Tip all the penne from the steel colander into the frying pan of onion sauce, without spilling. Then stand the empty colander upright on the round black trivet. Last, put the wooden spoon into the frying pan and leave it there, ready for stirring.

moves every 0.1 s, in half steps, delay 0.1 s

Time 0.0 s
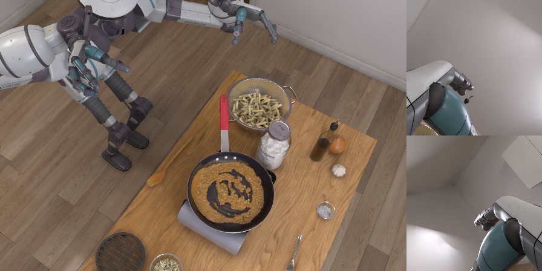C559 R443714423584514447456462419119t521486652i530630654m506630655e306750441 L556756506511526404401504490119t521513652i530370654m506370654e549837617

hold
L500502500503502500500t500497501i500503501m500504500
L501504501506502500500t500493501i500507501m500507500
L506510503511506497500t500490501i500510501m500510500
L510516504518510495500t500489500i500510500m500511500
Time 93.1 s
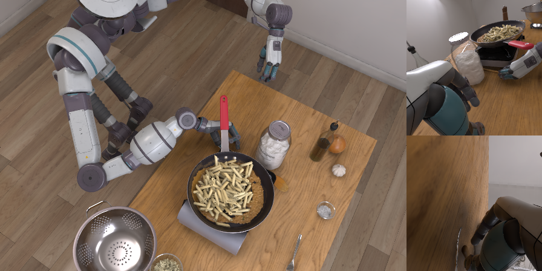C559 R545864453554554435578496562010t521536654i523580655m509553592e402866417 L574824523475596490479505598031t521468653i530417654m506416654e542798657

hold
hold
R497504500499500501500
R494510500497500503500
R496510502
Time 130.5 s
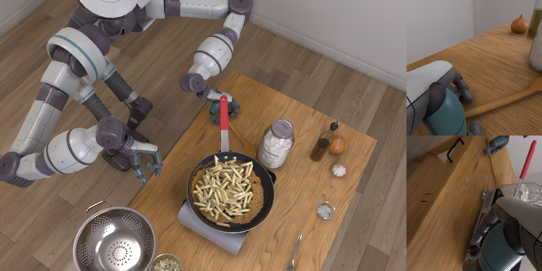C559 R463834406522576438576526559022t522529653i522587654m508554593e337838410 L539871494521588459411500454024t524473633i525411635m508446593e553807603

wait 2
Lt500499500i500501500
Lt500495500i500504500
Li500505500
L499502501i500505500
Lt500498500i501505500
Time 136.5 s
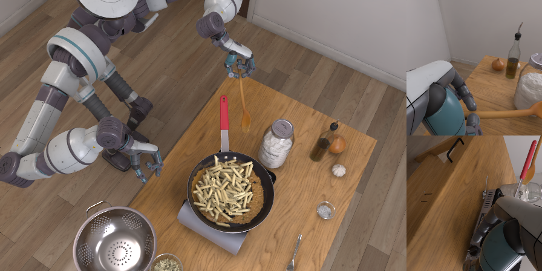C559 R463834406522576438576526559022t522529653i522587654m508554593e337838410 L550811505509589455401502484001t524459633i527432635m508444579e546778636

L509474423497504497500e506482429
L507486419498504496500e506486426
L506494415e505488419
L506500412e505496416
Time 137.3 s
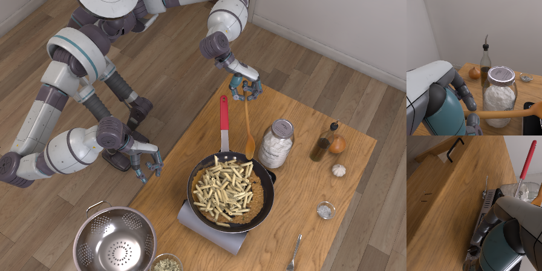C559 R463834406522576438576526559022t522529653i522587654m508554593e337838410 L553805469509588454401504488001t524459633i527432635m508444579e548772599

L504506414500502497500e491500422
L505506416498502496500e488500423
L503506423497502497500e488502434
L502502436
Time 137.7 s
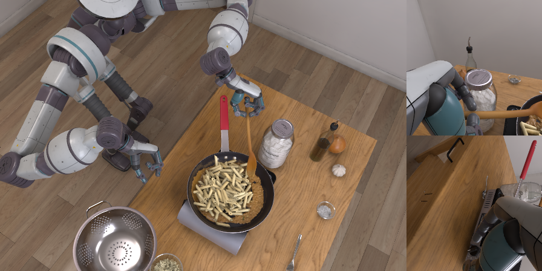C559 R463834406522576438576526559022t522529653i522587654m508554593e337838410 L554806453510589455401505489001t524459633i527432635m508444579e546772587

L503502450499502499500
L503502465
L502500477
L501500490t503492496
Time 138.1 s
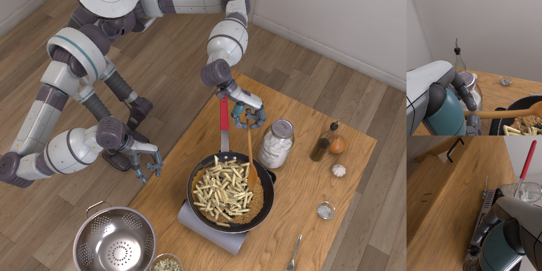C559 R463834406522576438576526559022t522529653i522587654m508554593e337838410 L554807441509589454401506490001t524459633i527432635m508444579e543773576

Lt503493497i501504498
L500500500499500499500t502494497i500503498
hold
hold
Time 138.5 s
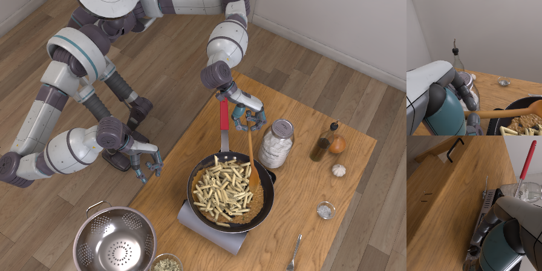C559 R463834406522576438576526559022t522529653i522587654m508554593e337838410 L555807440510588454401506490001t525459633i527432635m508444579e543773575

L500504500
L501508499497500500500
L501516496494500500500
L501526490493500499500
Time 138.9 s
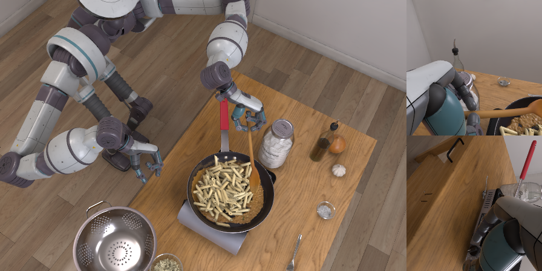C559 R463834406522576438576526559022t522529653i522587654m508554593e337838410 L555808440510588453401506490001t525459633i527432635m508444578e544774576

L501536487491502497500e506520500
L501540484490502499500e507524504
L501542484489502498500e507530498
L502544486487500499500e507532498
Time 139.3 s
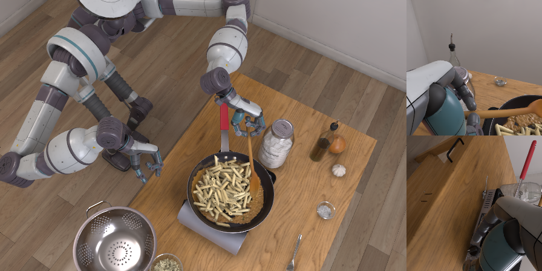C559 R463834406522576438576526559022t522529653i522587654m508554593e337838410 L555815437510585448401506491001t525459633i527432635m508444578e545780575

L502540486489500498500
L502538489490500499500
L500532492493502499500
L501526496494500500500
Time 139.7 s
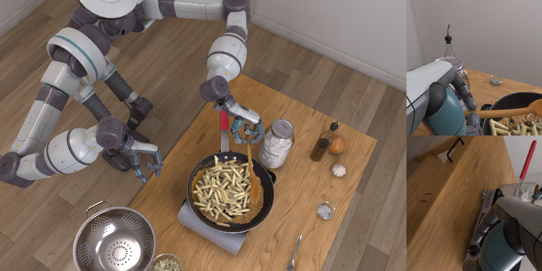C559 R463834406522576438576526559022t522529653i522587654m508554593e337838410 L555823434511581442401507490001t525459633i527432635m508444578e546784575

L499520499
L500516500497500500500
L500514500
L501514501497500500500
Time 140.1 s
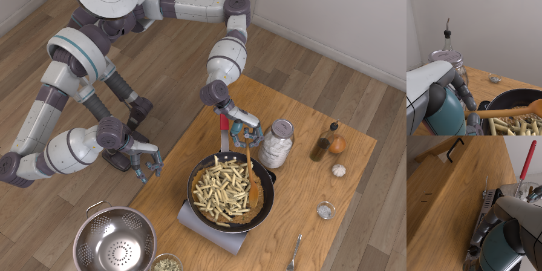C559 R463834406522576438576526559022t522529653i522587654m508554593e337838410 L555827433511579440401507490001t525459633i527432635m508444578e547788576

L500512500e502502504
L500512500
L500506500
L499506501
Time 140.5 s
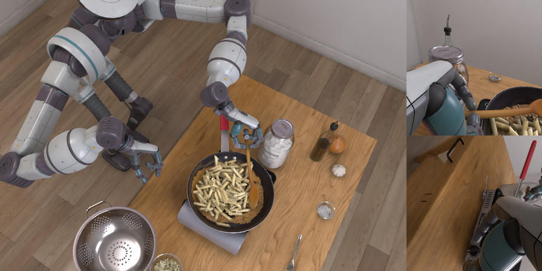C559 R463834406522576438576526559022t522529653i522587654m508554593e337838410 L555830433511578439401507490001t525459633i527432635m508444578e547789576

hold
L500502500
hold
hold
L500502500499500499500
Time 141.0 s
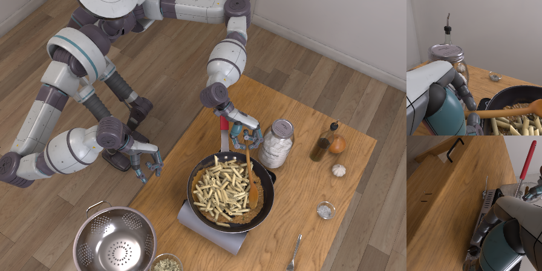C559 R463834406522576438576526559022t522529653i522587654m508554593e337838410 L555831433511579439401507490001t525459633i527432635m508444578e547790576

L499506501
L499508501
L500506500499500501500
Lt501496498i500503499
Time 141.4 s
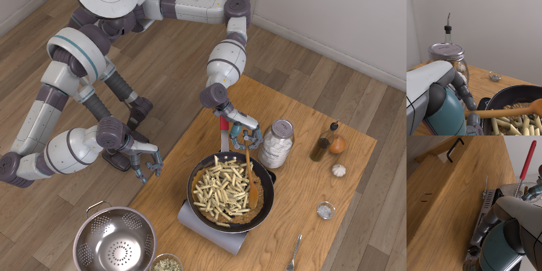C559 R463834406522576438576526559022t522529653i522587654m508554593e337838410 L555832434512578439401507490001t525459633i527432635m508444579e547791576

Lt501497498i500502499m500501501
Lm500501502
hold
Lt501496498i501504498
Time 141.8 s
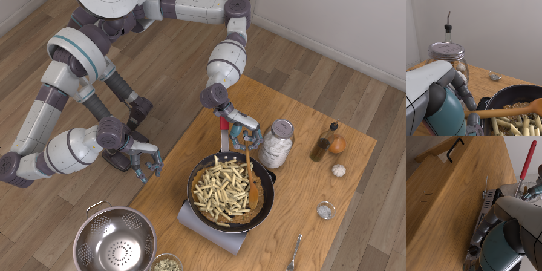C559 R463834406522576438576526559022t522529653i522587654m508554593e337838410 L555832433511578438401507490000t525459633i527432635m509445579e548791576

Lt501495498m500500499
hold
Lt501494498i501505498
hold
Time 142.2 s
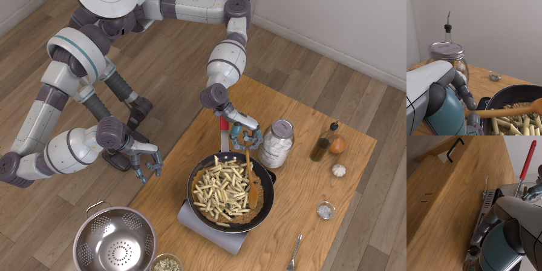C559 R463834406522576438576526559022t522529653i522587654m508554593e337838410 L555832433511578438401507490000t525459633i528432635m509445579e548791576

hold
Lt500496499i500503499
Lm500500501
Lt500496498m500500502
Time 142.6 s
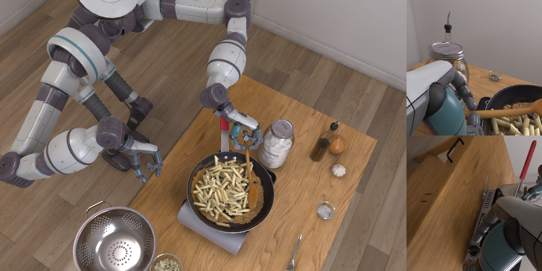C559 R463834406522576438576526559022t522529653i522587654m508554593e337838410 L555832433511578438401507490000t525459633i528432636m509445579e548791576

hold
hold
hold
hold
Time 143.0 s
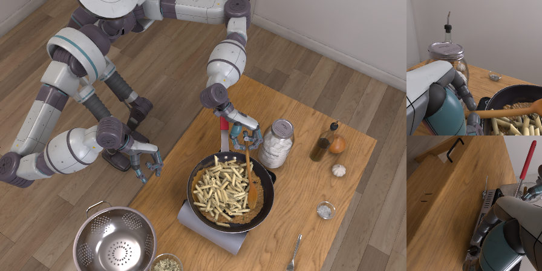C559 R463834406522576438576526559022t522529653i522587654m508554593e337838410 L555832433511578438401507490000t525458633i527432636m509445581e548791576

hold
hold
L500502500t501497499m500500501
Lt500499499i500501499
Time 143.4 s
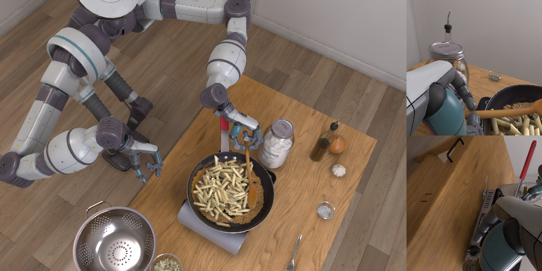C559 R463834406522576438576526559022t522529653i522587654m508554593e337838410 L555832433511578438401507490000t525458633i527432636m509445581e548791576

Lt500501500i500499500m500500499
Lm500500499
Lt500501500
Lt500501500i500498500
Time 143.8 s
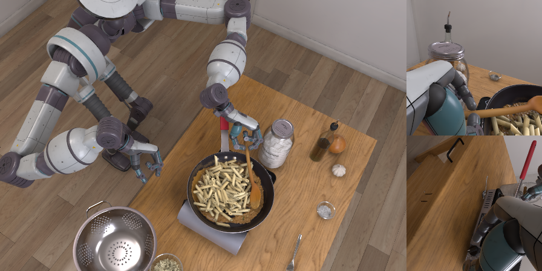C559 R463834406522576438576526559022t522529653i522587654m508554593e337838410 L555832433511578438401507490001t525460633i527431636m509445580e548791576

Lt500503500i500497500
Lt500506500i499493500m500500503
Lt499510500i498489500
Lt499510500i498488499m500503507
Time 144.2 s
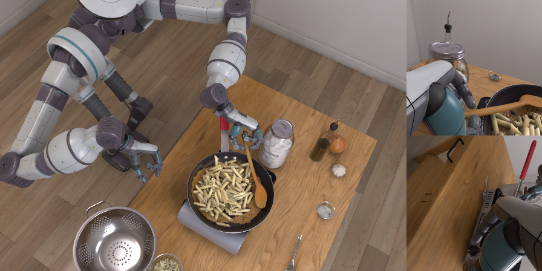C559 R463834406522576438576526559022t522529653i522587654m508554593e337838410 L555832433511578438401507490008t525464633i527426636m509445582e548791576

Lt500508501i499490499m500503509
Lt500503500m500501509
Lt500499500m500499508
Lm500497507
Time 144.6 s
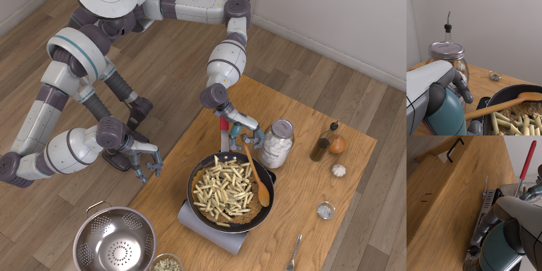C559 R463834406522576438576526559022t522529653i522587654m508554593e337838410 L555832433511578438401507490021t524472634i525414635m509447592e548791576

Lm500497505
Lm500498503
Lm500499501
Lm500501496
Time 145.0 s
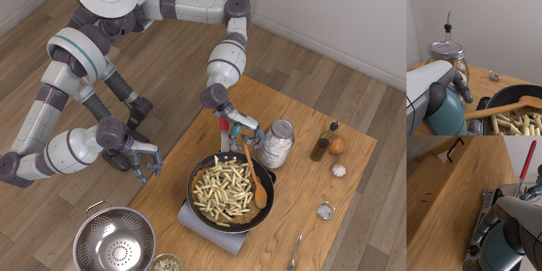C559 R463834406522576438576526559022t522529653i522587654m508554593e337838410 L555832433511578438401507490021t524471634i525414635m509444598e548791576

Lm500501495
hold
hold
L500496500
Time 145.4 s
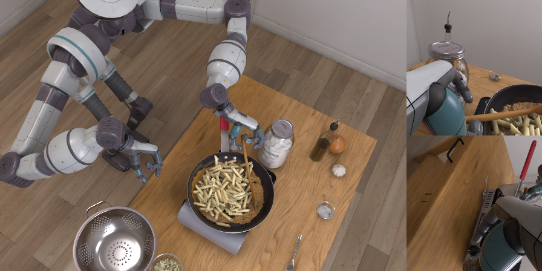C559 R463834406522576438576526559022t522529653i522587654m508554593e337838410 L555832433511578438401507490021t524471634i525414635m509445593e548791576

L500490500
L499482501
L497472503
L494462503e496472504
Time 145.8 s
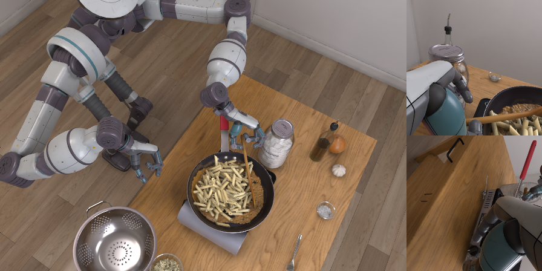C559 R463834406522576438576526559022t522529653i522587654m508554593e337838410 L555829434511578438401507490021t524471634i525414635m509445593e547790577

L492452509
L485444519
L480442530
L476436540e501464534
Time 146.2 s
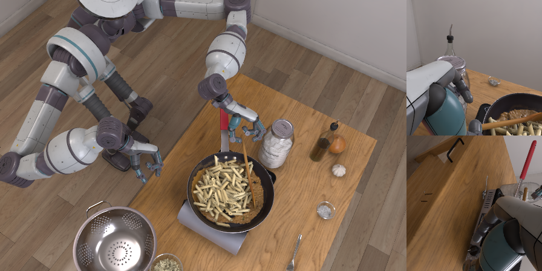C559 R463834406522576438576526559022t522529653i522587654m508554593e337838410 L553820436511578438401507490021t524471634i525414635m509445593e547785578

L469434550e500458538
L465430555e498458540
L465432555e497458541
L469438550
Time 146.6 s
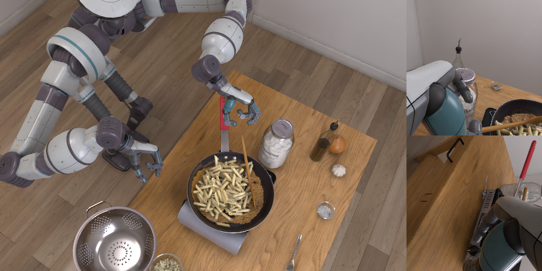C559 R463834406522576438576526559022t522529653i522587654m508554593e337838410 L546806447512578438401507490021t524471634i525414635m509445593e547777586

L474446542
L480462530
L486476520
L496490510
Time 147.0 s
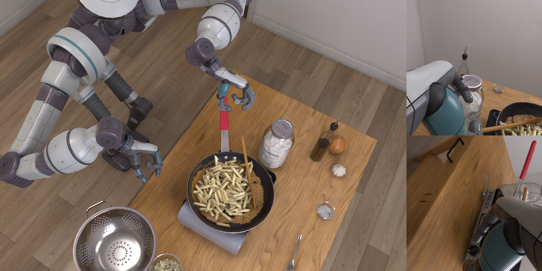C559 R463834406522576438576526559022t522529653i522587654m508554593e337838410 L541796455512578438401507490021t524471634i525414635m509445593e547772592

hold
hold
L499500499
hold
hold
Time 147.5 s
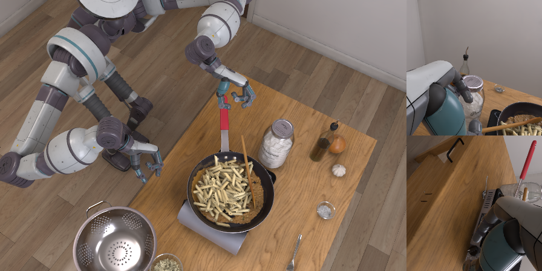C559 R463834406522576438576526559022t522529653i522587654m508554593e337838410 L541795456511578438401507490021t524471634i525414635m509445593e547771593

hold
hold
hold
hold
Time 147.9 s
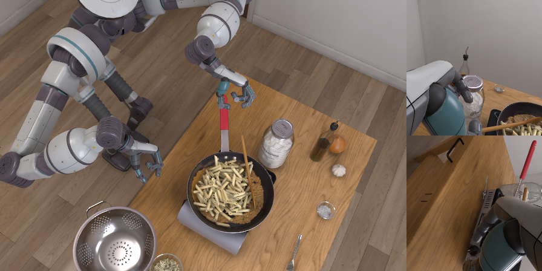C559 R463834406522576438576526559022t522529653i522587654m508554593e337838410 L541795456511578438401507490021t524471634i525414635m509445593e547771593

hold
hold
hold
hold
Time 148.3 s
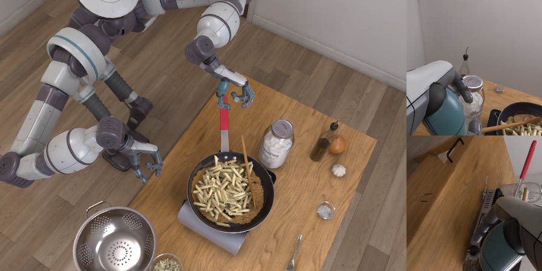C559 R463834406522576438576526559022t522529653i522587654m508554593e337838410 L541795456511578438401507490021t524471634i525414635m509445593e547771593

done
